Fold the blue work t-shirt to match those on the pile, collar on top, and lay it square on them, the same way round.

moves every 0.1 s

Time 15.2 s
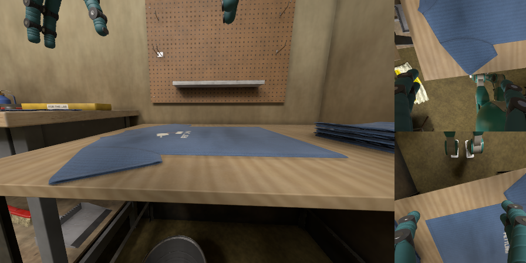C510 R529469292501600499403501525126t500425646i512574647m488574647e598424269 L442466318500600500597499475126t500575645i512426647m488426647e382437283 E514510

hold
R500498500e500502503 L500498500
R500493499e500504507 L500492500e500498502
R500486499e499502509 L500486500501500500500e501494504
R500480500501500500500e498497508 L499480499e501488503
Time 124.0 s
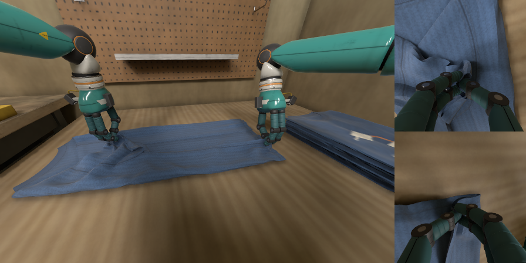C530 R556557334508593464520463409000t500494646i512499645m488503647e590494292 L434555335499600503513497599000t500506646i512496647m488499647e409480265 E488530

L500500500500501499500
hold
L500500500500500500500
hold
hold
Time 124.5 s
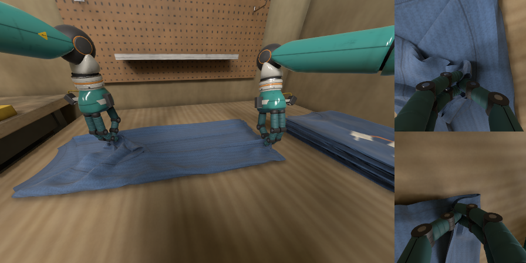C530 R556557334508593464520463409000t500494646i512499645m488503647e590494292 L434555335499600503514497599000t500506646i512496647m488499647e409480265 E488530

E502500
E517500
E538500
E553500
E548500
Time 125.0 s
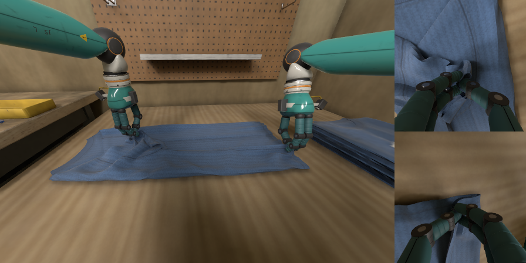C530 R572557324502593463506463407000t500494646i512499645m488503647e599494277 L451555344500600503529497596000t500506646i512496647m488499647e416480279 E497530

hold
hold
hold
hold
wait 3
L499500502
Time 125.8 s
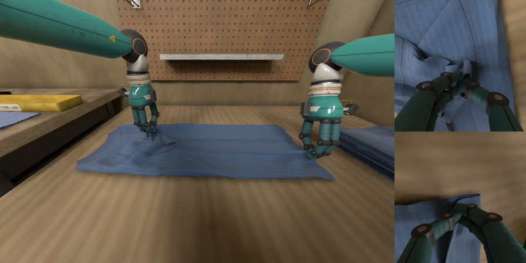C530 R579557318500593463499463407000t500494646i512499645m488503647e603494270 L460555348500600503536497593000t500506646i512496647m488499647e420480285 E501530

R500501500499500500500 L499499503501501500500
R501501501498500500500 L499499505502501500500
R501501502 L497499506502501500500
R500501502498500500500 L497500507502502500500
R501502502498500500500 L497500508503502500500
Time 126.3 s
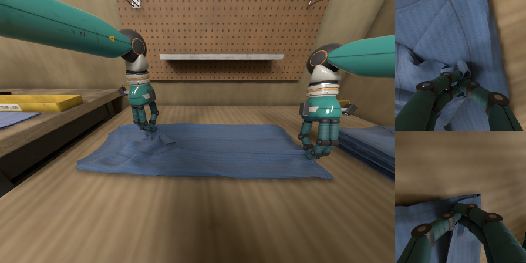C530 R579558319499592461499461408000t500494646i512499645m488503647e601494271 L459555351500600506538494592000t500506646i512496647m488499647e420480285 E501530

R501502503497500500500 L497500508504502500500
R501501503497500500500 L497501508504502500500
R500501503497500500500 L497503507503502500500
R501502503497500499500 L498505507503501500500
R500502503497500499500 L499506507503501500500
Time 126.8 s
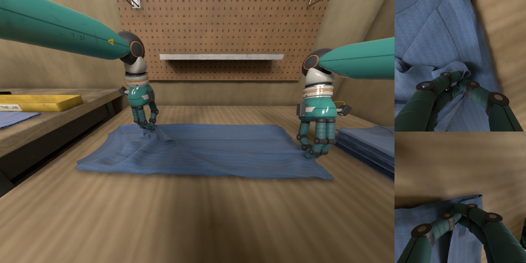C530 R580558320500590456499456410000t500494646i512499645m488503647e595494274 L457556355500599512541488591000t500506646i512496647m488499647e420481285 E501530

R500502502498500500500 L499506506503501500500
R500502502498500500500 L499504504502501500500
L499503502
R500500501
hold
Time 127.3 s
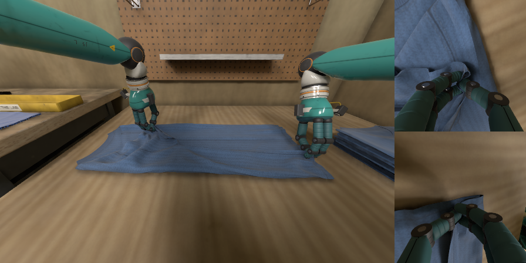C530 R580559321500588453499453412000t500494646i512499645m488503647e591493276 L457558357501599515542486590000t500506646i512496647m488498647e421482285 E501530

L500500501501500500500
hold
L500500500
hold
hold
R500500501501500500500 L500500501
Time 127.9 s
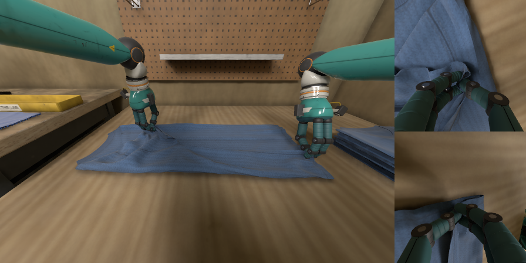C530 R580559321500588453499453412000t500494646i512499645m488503647e591493276 L457558357500599516542485590000t500506646i512496647m488498647e421482285 E501530

R500500502502500500500t500525483i500485490m500481488 L501500502501500500500t500475483i500520487m500518488
R500499502503500500500t500503494i500506498m500501496 L502500503t500497495i500499496m500497497
R500499501503500500500t500483499i500524501m500520499 L501500503501500500500t500517500i500481499m500479500
R500500501503500500500t500478501i500527503m500524501 L501499503502500500500t500523501i500478500m500475501
R500500502t500478502i500525502m500522502 L501499503t500522502i500479501m500477501
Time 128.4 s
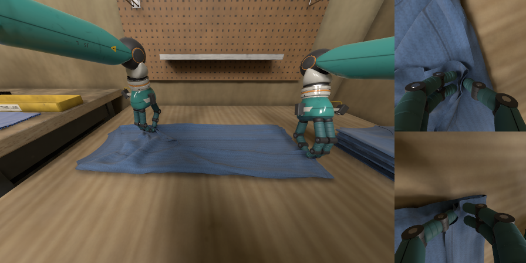C530 R580559322500591458499458409019t500481644i512517646m488517646e594493275 L458558358500598518542483589019t500519645i512482646m488483646e422482285 E501530

R500499502502500501500t500490501i500511501m500510501 L501500502501500500500t500510500i500490500m500490500
R500499502503500501500t500498500i500503500m500503500 L501500502501500500500t500502500i500497500
R501500501503500500500i500499500 L501500503502500501500m500501500
R500499502503500500500m500499500 L501499503i500501500
R500498503504500500500 L502498504502500500500
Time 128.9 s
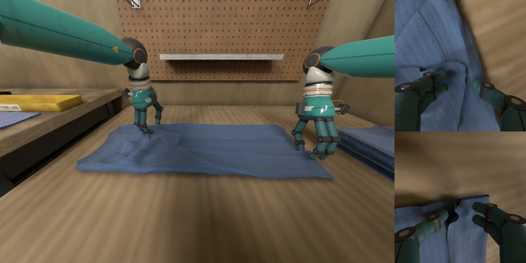C530 R580559323499593462499462407038t500472645i512527647m488527647e597493274 L458558360500598520542482589038t500528645i512473646m488473646e422482285 E501530

R500496504505501500500 L502496505503500500500
R500493505508500500500 L503493507505500500500
R500491506510501500500 L503490508506501500500
R500490503509505499500 L502489504504502500500
R500489500508510498500 L500488500501503501500
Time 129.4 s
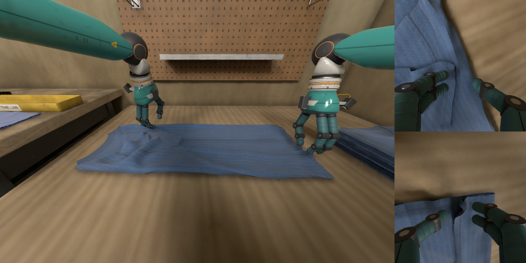C530 R580555326499597476496476403037t500472645i512527647m488526647e604492270 L459554363500596528543475587037t500528645i512473646m488473646e421480285 E501530

R501489499506513498500 L498487498500505501500
R500488498505514499500 L498487498499505501500
R499487498505515499500 L497487497498505501500
R500488498505515498500 L497488496498505501500
R500490498505514498500 L496489495499505502500
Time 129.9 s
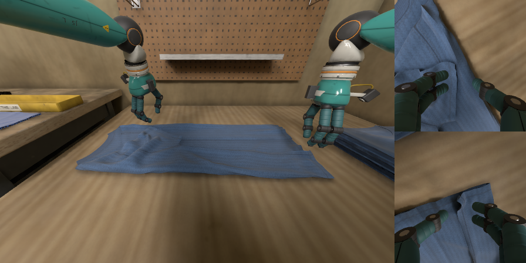C530 R580548325498599487469487406037t500472645i512527647m488526647e611491265 L458547362500597526551477583037t500528645i512473646m488473646e418476285 E501530

R500490497505514498500 L496490495499505502500
R500492497505514498500 L497492495498505501500
R500494497505514498500 L497494496498506501500
R500495498504514499500 L497496496499506501500
R500495498503515501500e507496495 L497496496498507501500
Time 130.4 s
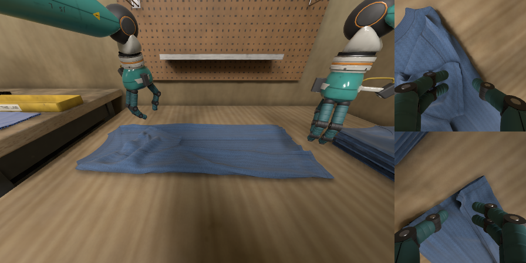C530 R580544324500600497445497416037t500472645i512527647m488526647e615490261 L456543359501597524560481578037t500528645i512473646m488473646e415473284 E501530

R500496497502515501500 L497497496498508502500
R500496496502515501500 L497497496498508502500
R500496496502515501500 L497497496498507501500
R500496496501515501500 L497497496498507501500
R500497496501515501500 L497498496498507501500
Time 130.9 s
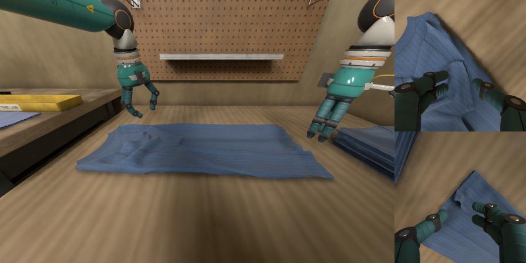C530 R580542322498600501424499435037t500472645i512527647m488526647e619490258 L455541357501598520571485569037t500528645i512473646m488473646e414472283 E501530

R500497496502515501500 L497498496498507501500
R500497496502515501500 L497498496498508502500
R499497495502515501500 L497497496498508502500
R499498495502515500500 L496498495498507501500
R500498495502515500500 L496498495498507501500
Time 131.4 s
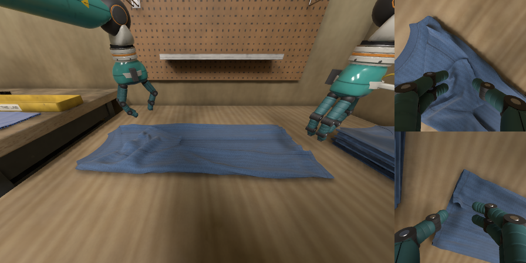C530 R579541320498600506409501459037t500472645i512527647m488526647e621490255 L453540354501599516580490559037t500528645i512473646m488473646e412471283 E501530

R500498495502515501500 L497499495498507501500
R499498494502515501500 L498499496498508501500
R499499494502515501500 L497499496498508502500
R499499494502515501500 L496499495498507502500
R500500494501513501500 L497499495498506501500
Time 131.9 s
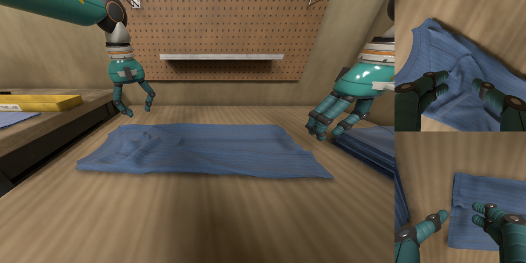C530 R579540317499599510401500487037t500472645i512527647m488526647e623491251 L451539352500599512588494547037t500528645i512473646m488473646e411470282 E501530

R500500495501511501500 L497500496498506501500
R500500496501509500500 L498500498499505501500
R500500498501506500500 L499500498499503501500
R500500499500503500500
L500500500
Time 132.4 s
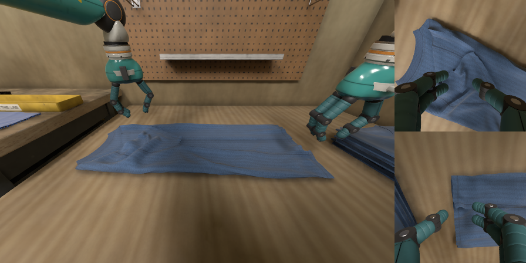C530 R579540315500599512400500501037t500472645i512527647m488526647e624491250 L450539350500599510591496541037t500528645i512473646m488473646e410470282 E501530

hold
hold
R499500500
R498500500
R497500500 B501499499
R496500501 B501497497
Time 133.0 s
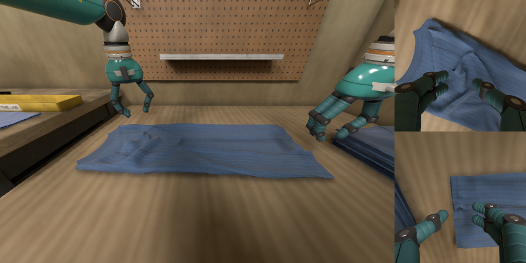C530 R578540315500599512400500501037t500472645i512527647m488526647e624492250 L450539350500599510591496541037t500528645i512473646m488473646e411470282 E501530

R495500502500499500500 B501496496
R493500501 B501496496
R490500501500499500500 B501495495
R488500502500499500500 B501494494
R488500503500498500500 B501493493
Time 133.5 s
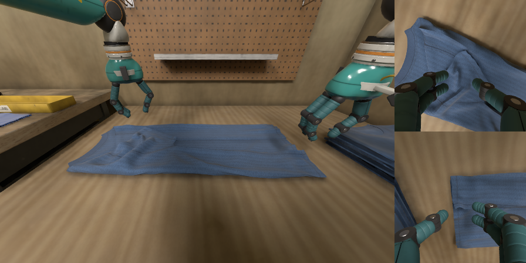C530 R574540316500599512400500500037t500472645i512527647m488526647e622493253 L450539350500599510591496541037t500528645i512473646m488473646e411470282 E501530

R486500502 B501492492
R484500502500498500500 B502491492
R482500503 B502490491
R481500503500498500500 B502490490
R480500503500498500500 B502489489
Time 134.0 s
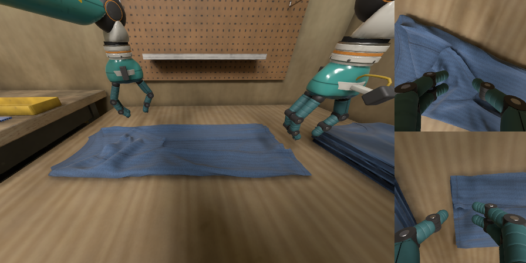C530 R565540317500599512400500496037t500472645i512527647m488526647e616494258 L450539350500599510591496541037t500528645i512473646m488473646e410470282 E501530

R479500502500498501500 B503488488
R477500502500497501500 B503487488
R477500503500497500500 B503487487
R475500503500497500500 B502486486
R474500502500497500500 B502486486
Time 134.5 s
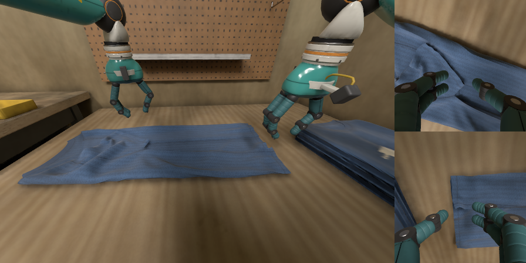C530 R552540319499599512400500491037t500472645i512527647m488526647e609496264 L450539350500600510591496541037t500528645i512473646m488473646e411470282 E501530

R473500502500497500500 B503485486
R472500501500497500500 B503485485
R471500502500497500500 B503484484
R471500501500497500500 B503484484
R471500500500497500500 B504484484
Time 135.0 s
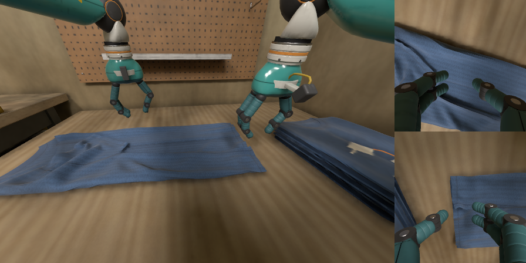C530 R537540320498599512401500486037t500472645i512527647m488526647e598497271 L450539350500599510591496541037t500528645i512473646m488473646e410470282 E501530

R470500500500497500500 B504484484
R469500501500497500500 B503483484
R469500500500497500500 B503483484
R470500499500497500500 B503483483
R469500498500496500500 B503483483
